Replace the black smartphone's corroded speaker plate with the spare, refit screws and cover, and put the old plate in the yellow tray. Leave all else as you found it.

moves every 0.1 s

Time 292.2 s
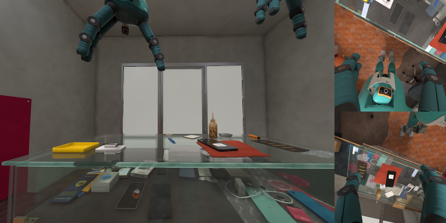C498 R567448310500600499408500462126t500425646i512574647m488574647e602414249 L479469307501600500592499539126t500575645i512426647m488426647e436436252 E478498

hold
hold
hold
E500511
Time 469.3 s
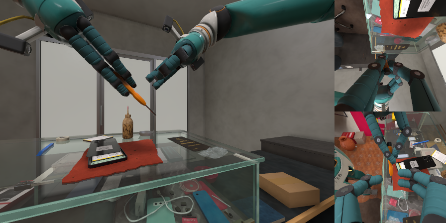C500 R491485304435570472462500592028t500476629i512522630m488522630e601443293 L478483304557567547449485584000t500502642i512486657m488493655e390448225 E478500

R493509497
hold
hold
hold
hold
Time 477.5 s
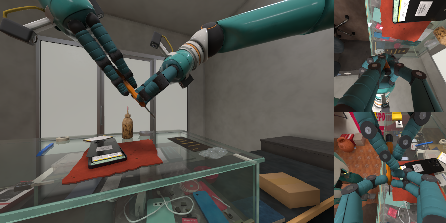C500 R484494302432567472461499592005t500487629i512510630m488509630e597445297 L479483304550575543449484585000t500503641i512486657m488493654e395444228 E478500

hold
Rm500494497
hold
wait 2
Lt500511501i500486501
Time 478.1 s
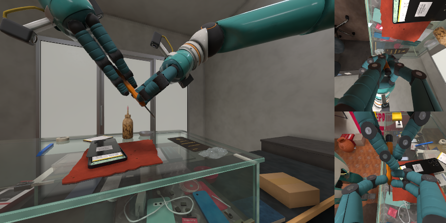C500 R484494302432567472461499592005t500487629i512510630m488509630e597445297 L479483304550575543449484585000t500503641i512486657m488493654e395444228 E478500

Lt500513502i500485501
Lt500515503i500493501
Lt500517504i500493500
Lt500517503i500493500
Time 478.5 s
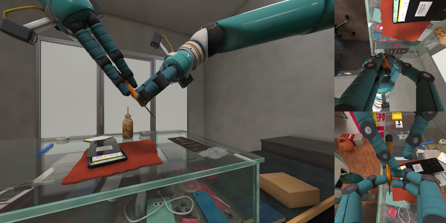C500 R484494302432567472461499592005t500487629i512510630m488509630e597445297 L479483304550575543449484585021t500523645i512477658m488493654e395444228 E478500

Lt500516501i500493500
Lt500514500i500493500
Lt500509499i500493499
Rm500493497 Lt500503498i500493499
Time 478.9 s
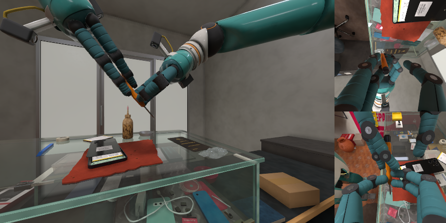C500 R484494302432567472461499592004t500487629i512509630m488509630e597445297 L479483304550575543449484585041t500539645i512469657m488494654e395444228 E478500

Li500493499
Lt500501500i500493499
Lt500503501i500493499
Lt500504501i500489497
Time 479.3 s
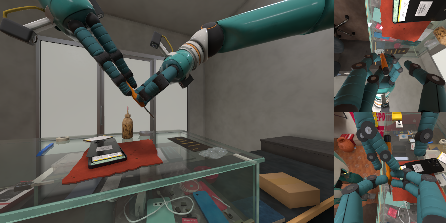C500 R484494302432567472461499592004t500487629i512509630m488508630e597445297 L479483304550575543449484585047t500540645i512460656m488494654e395444228 E478500

L499497500t500502501i500489497
L498494499i500490496
L494489497i500490496
L489485495i500490495
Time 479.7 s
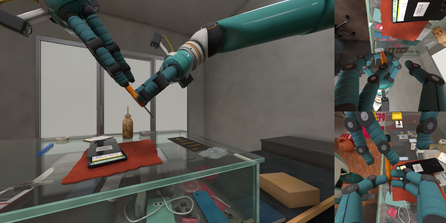C500 R484494302432567472461499592004t500487629i512509630m488508630e597445297 L477479303550575543449484585054t500542646i512448651m488494654e394443227 E478500

Ri500493497m500493496 L485483494i500491495
L485482494i500497496
L486483494i500502498
L488484494
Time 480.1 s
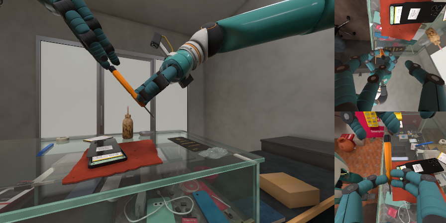C500 R484494302432567472461499592004t500487629i512509631m488508630e597445297 L471472301550575544449484585056t500542646i512445647m488494654e391442222 E478500

L492490496
hold
hold
hold
Lt500478505i500524508m500497501
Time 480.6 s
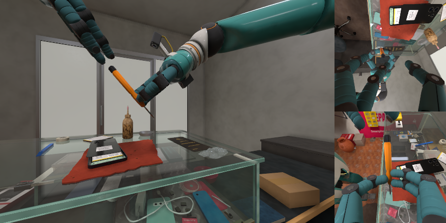C500 R484494302432567472461499592004t500487629i512509631m488508630e597445297 L469470300549575543449484585055t500542646i512446647m488494654e391442220 E478500

Lt500454503i500544509
Lt500436492i500539506
Lt500438479
Lt500461481i500510499
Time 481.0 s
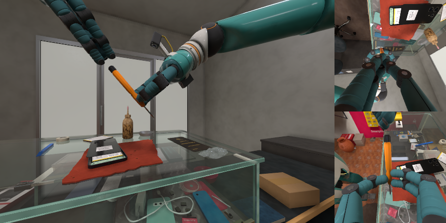C500 R484494302432567472461499592004t500487629i512509631m488508630e597445297 L469470300549575544449484585000t500487647i512483656m488485657e391442220 E478500

Lt500474484i500507499m500504499
Rt500508496m500492495 Li500509499m500505499
Lt500480486m500506500
Li500511499
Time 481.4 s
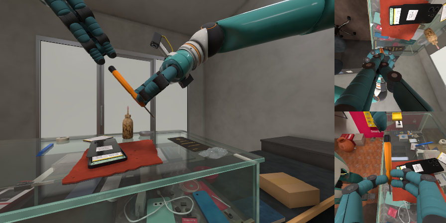C500 R484494302432567472461499592004t500487629i512508631m488508630e597445297 L469470300549575544449484585000t500479644i512477658m488477657e391442220 E478500

Lt500509503
Lt500510503
Lt500515505i500511498
Lt500516505m500504499
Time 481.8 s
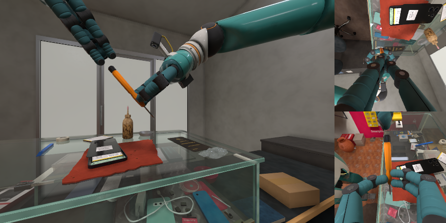C500 R484494302432567472461499592004t500487629i512508631m488508630e597445297 L469470300549575543449484585000t500490648i512485657m488484657e391442220 E478500

Lt500516504
Lt500513502
Lt500503498
Lt500497497
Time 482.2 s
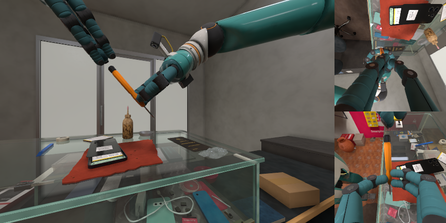C500 R484494302432567472461499592004t500487629i512508631m488508630e597445297 L469470300549575543449484585000t500505651i512489656m488487656e391442220 E478500

Lt500492494
Lt500488491
Lt500487488
Lt500487485
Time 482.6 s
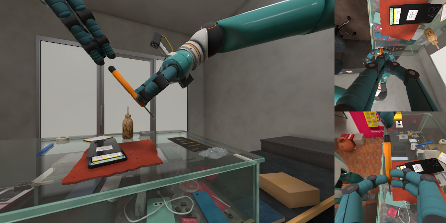C500 R484494302432567472461499592004t500487629i512508631m488508630e597445297 L469470300549575544449484585000t500493642i512488656m488486656e391442220 E478500

Lt500488484
Lt500498493
Lt500489483
Lt500491491
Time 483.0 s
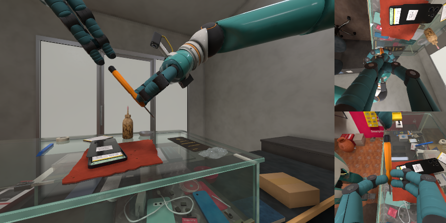C500 R484494302432567472461499592004t500487629i512508631m488508630e597445297 L469470300549575544449484585000t500489632i512486656m488484657e391442220 E478500

Lt500492492
Lt500493492
Lt500493492
hold
Lt500493492
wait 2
Lt500507503i500489500m500489500
Lt500513508
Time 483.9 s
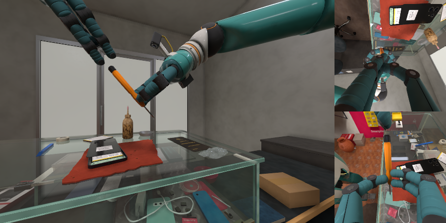C500 R484494302432567472461499592004t500487629i512508631m488508630e597445297 L469470300549575544449484585000t500487630i512484656m488482657e391442220 E478500

Lt500513508i500489500m500489499
Li500489499m500489499
Lt500504503i500489498m500489498
Lt500501501i500489498m500489498
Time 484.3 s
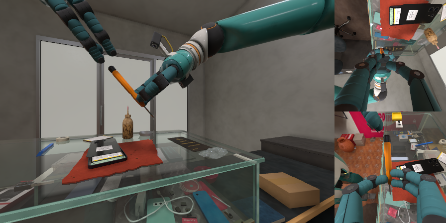C500 R484494302432567472461499592004t500487629i512508631m488508630e597445297 L469470300549575544449484585014t500500638i512470655m488468656e391442220 E478500

Lt500499498i500489497m500489497
Lt500500499i500490497m500490497
Lt500505505i500490496m500490496
Lt500506506i500490496m500490496
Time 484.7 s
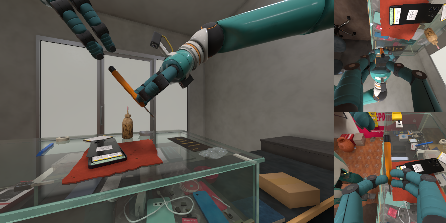C500 R484494302432567472461499592004t500487629i512508631m488508630e597445297 L469470300549575544449484585027t500501639i512459652m488456652e391442220 E478500

Li500490495m500491495
Li500495496m500497496
Lt500491501i500509503m500511503
Lt500472497i500534508m500536508
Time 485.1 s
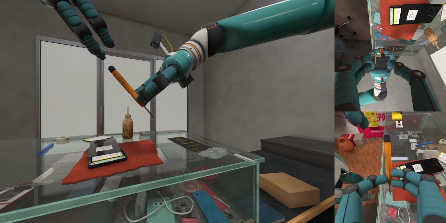C500 R484494302432567472461499592004t500487629i512508631m488508630e597445297 L469470300549575544449484585034t500503644i512453648m488452648e391442220 E478500

Lt500457486i500538507m500538507
hold
Lt500481489i500519498
Lt500483488i500513499
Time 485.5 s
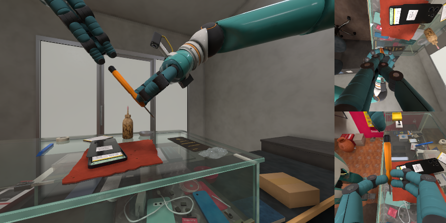C500 R484494302432567472461499592004t500487629i512508631m488508630e597445297 L469470300549575544449484585000t500477642i512476657m488476657e391442220 E478500

hold
Lt500484488i500512499m500514499
Lt500486489
Lt500502500i500506500m500511499
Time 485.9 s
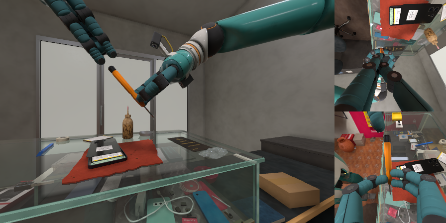C500 R484494302432567472461499592004t500487629i512508631m488508630e597445297 L469470300549575544449484585000t500477643i512474658m488474658e391442220 E478500

Lt500508502
Lt500515506i500506499
Lt500516506
Lt500516505
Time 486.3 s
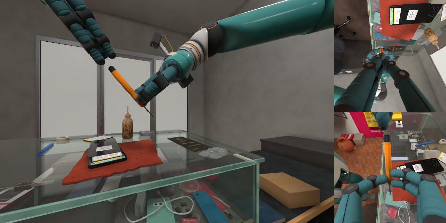C500 R484494302432567472461499592004t500487629i512508631m488508630e597445297 L469470300549575544449484585000t500491648i512481657m488483657e391442220 E478500

Lt500516504
Lt500516503
Lt500516502
Lt500516501
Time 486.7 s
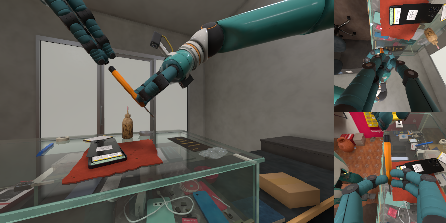C500 R484494302432567472461499592004t500487629i512508631m488508630e597445297 L469470300549575544449484585011t500511652i512481657m488485657e391442220 E478500

Lt500516500
Lt500516499
Lt500514498
Lt500507498
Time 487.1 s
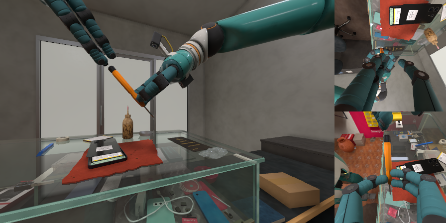C500 R484494302432567472461499592004t500487629i512508631m488508630e597445297 L469470300549575544449484585030t500530652i512481657m488485657e391442220 E478500

Ri500494498m500491494 Lt500505499
L500502500496504498500
L501504500491509496500t500501499
L501505500489511495500
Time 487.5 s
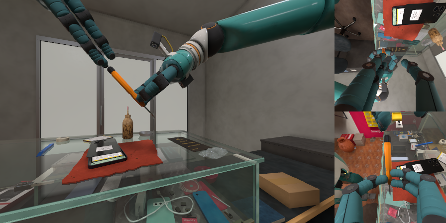C500 R484494302432567472461499592004t500487630i512508631m488508630e597445297 L469471300554576535454491589034t500534650i512481657m488485657e391444223 E478500

L501504500489511494500t500498499
L502505500491510494500t500496499
L504508501493508496500t500496499
L508511503495505498500t500496499
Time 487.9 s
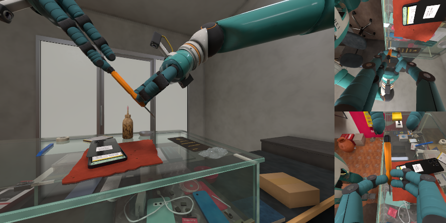C500 R484494302432567472461499592004t500487630i512508631m488508630e597445297 L471474300564575516468507594031t500531649i512481657m488485657e393449230 E478500

L511514504t500497499
L512515505t500497499
L512516505
L512515506t500498499
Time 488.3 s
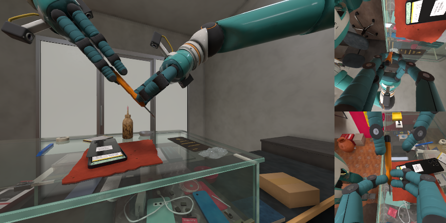C500 R484494302432567472461499592004t500487630i512508631m488508630e597445297 L476480302565575514469509595027t500527648i512481657m488485657e395452234 E478500

L511514506
L507509504
Lt500499499
Lt500499499
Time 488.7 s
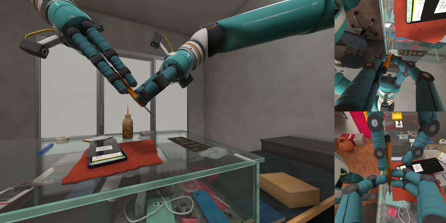C500 R484494302432567472461499592004t500487630i512508631m488508630e597445297 L479484303564575514469509595025t500525647i512481657m488485657e397453236 E478500

Lt500498499
Lt500498499
Lt500498499
Ri500494496 Lt500498499
Lt500498499
Lt500498499
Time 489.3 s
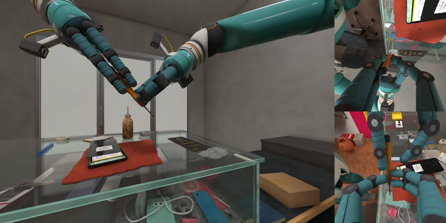C500 R484494302432567472461499592004t500487630i512508631m488508630e597445297 L479484303565575514469509595022t500522645i512481657m488485657e397453236 E478500

L500500501t500498499
L500500503501499499500t500498499
Lt500498499
Lt500498499
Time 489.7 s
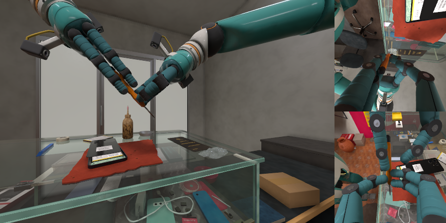C500 R484494302432567472461499592004t500487630i512508631m488508630e597445297 L479484304565574515468508595019t500519643i512481657m488485657e396454236 E478500

Lt500498499
hold
Lt500493499
Lt500491497
Lt500491497
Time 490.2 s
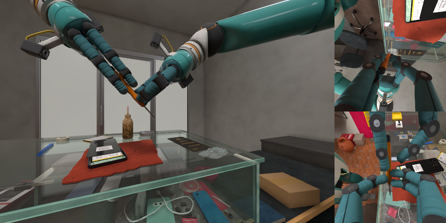C500 R484494302432567472461499592004t500487630i512508631m488508630e597445297 L479484304565574515468508595012t500512641i512481657m488485657e396454236 E478500

Lt500491497
Lt500492497
Lt500492497
Lt500493498
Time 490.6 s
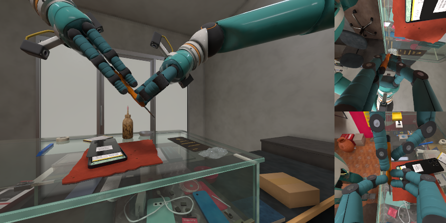C500 R484494302432567472461499592004t500487630i512508631m488508630e597445297 L479484304565574515468508595002t500502638i512481657m488485657e396454236 E478500

Lt500495499
Lt500496500
Lt500497501
Lt500496500
Lt500495500
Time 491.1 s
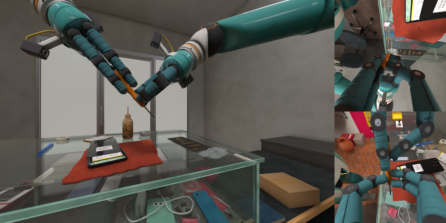C500 R485494301432567472461499592004t500487630i512508631m488508630e597445297 L479484304565574515468508595000t500499639i512480657m488485657e396454236 E478500

hold
Rt500506497i500496498m500494496 Lt500494498
Rt500502499i500499499m500498499 Lt500492495
Rt500499500i500501500m500501500 Lt500491493
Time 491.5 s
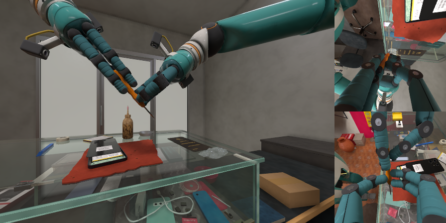C500 R485494301432567472461499592005t500486630i512508631m488508630e597445297 L479484304565574515468508595000t500496639i512478657m488485657e396454236 E478500

Rt500498500i500502500m500502500
Rt500497499i500504500m500504500
Rt500496499i500505500m500505500 Lt500502500
Rt500489499i500514500m500513500 Lt500504501
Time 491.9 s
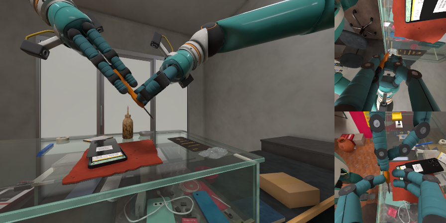C500 R484494302432567472461499592014t500481630i512512630m488513630e597445297 L479484304565574515468508595000t500496638i512477657m488485657e396454236 E478500

Rt500485500i500514500m500514500 Lt500504501
Rt500492501 Lt500504501m500499500
Rt500499500 Lt500502500i500502500
Rm500502500 Lt500499499i500501500
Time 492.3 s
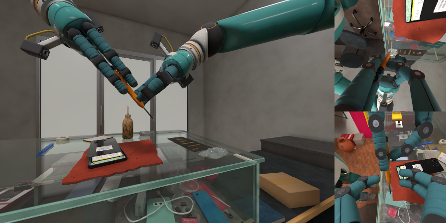C500 R484494302432567472461499592036t500472630i512525631m488525630e597445297 L479484304565574515469508595001t500500639i512480657m488485657e396454236 E478500

Lt500495497i500501500m500501500
Rt500501500 Lt500493496m500501500
Lt500492495
Lt500493496
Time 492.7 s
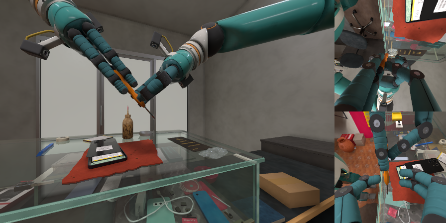C500 R484494302432567472461499592035t500473629i512525631m488525630e597445297 L479484304565574515468508595000t500496637i512478657m488485657e396454236 E478500

Lt500493496i500503499
Lt500492495i501505499
Lt500495497i501506499
Lt500499499i501506499
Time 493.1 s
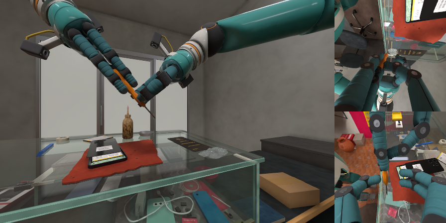C500 R484494302432567472461499592035t500473629i512525631m488525630e597445297 L479484304565574515468508595000t500494637i512477657m488484657e396454236 E478500

hold
hold
R506494502t500493502i500509503m500508503
R511489504t500489508i500517514m500517514 Lt500504501
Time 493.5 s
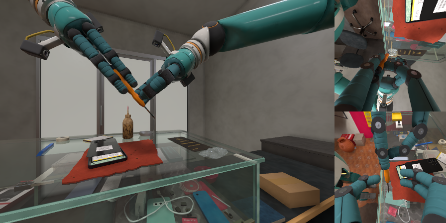C500 R486492302432567472461499592043t500470631i512530633m488530633e598445296 L479484304565574515468509595000t500495637i512479657m488485657e396454236 E478500

R513487505t500483515i500518515m500518515e509495493
R513488505 Lt500504501
R513487505 Lt500504501i499502500m501499500
R514488505501498499500i500501501 L500498501500502501500t500501500i499500500m501499500
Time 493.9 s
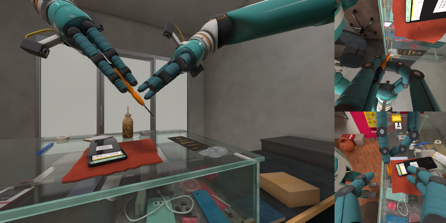C500 R492486305432568472461498592073t500455646i512545646m488545646e602444293 L479483304565575515469508595000t500501639i512481657m488486657e396453236 E478500

R516503502510492496500 L500500505501510509500t500496498i499499500m501498500
R518519499520485493500t500499500 L500502510503519517500
R520525498525482491500 L500503513504523521500
R521526498526481490500 L500503513504523521500
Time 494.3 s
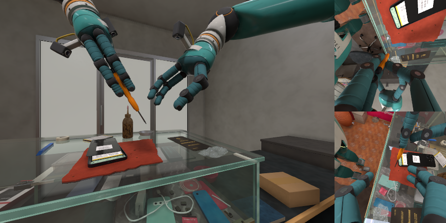C500 R500494305445581480441478577074t500454646i512546646m488545646e604443292 L478485308547588503495500600000t500497637i512479657m488485657e407450245 E478500

R520525497526481490500e505495494 L500502512504523521500
R520525496526481490500e505494493 L500503511504523522500
R518524497525482491500 L500503511504522522500
R514524497524482491500 L500505510503522521500
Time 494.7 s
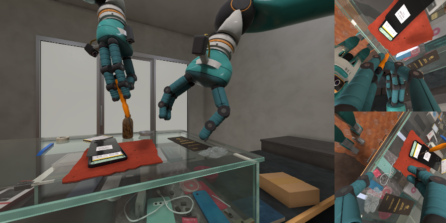C500 R509506304459591501419463545074t500454646i512546646m488545646e607442289 L477487313516599496530499595000t500497637i512479657m488484657e425444253 E478500

R505520497524483491500 L501506508503519517500
R496515497523484491500 L500509507503514513500
R486510496521484492500 L498513505502507508500
R480506497520485492500 L499515503
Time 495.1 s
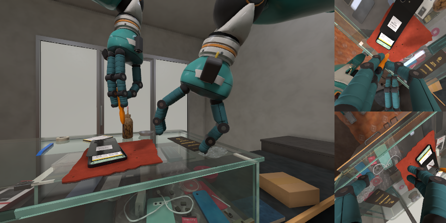C500 R506511304467592522407464510074t500454646i512546646m488545646e601440292 L477491315499600498546502589000t500497637i512479657m488484657e434444256 E478500

R476505497520486493500 L500517501
R474505497520486493500e459487512 L500516501
R474505497520485493500 L500510500
R475504497520485493500 L500504500
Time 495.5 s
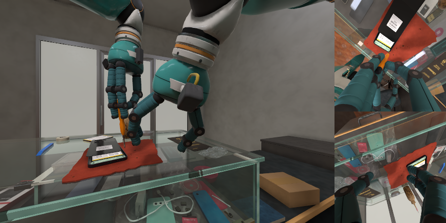C500 R495513303468585542405475479074t500454646i512546646m488545646e583435297 L477497315499600498546502589000t500497637i512479657m488484657e433446257 E478500

R475504497520486493500
R475505497520486493500
R475505498520486493500
R477504498519486494500
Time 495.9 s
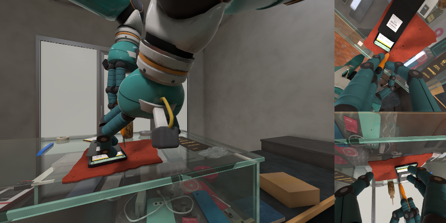C500 R484515302465573559411495454074t500454646i512546646m488545646e564434299 L477497316499600498546502589000t500497637i512479657m488484657e433446257 E478500

R485503498512491496500
hold
hold
Lt500498498
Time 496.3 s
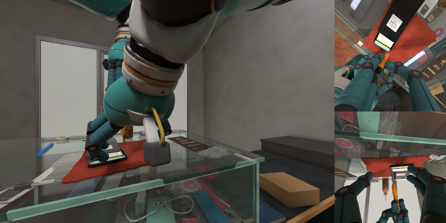C500 R482516301463569562414500449074t500454646i512546646m488545646e557434299 L477497316499600498546502589000t500497637i512479657m488484657e433446257 E478500

R500500500
Lt500499499
Lt500501500
Lt500503500
L500500500499504500500t500503501
L502500500498523501500
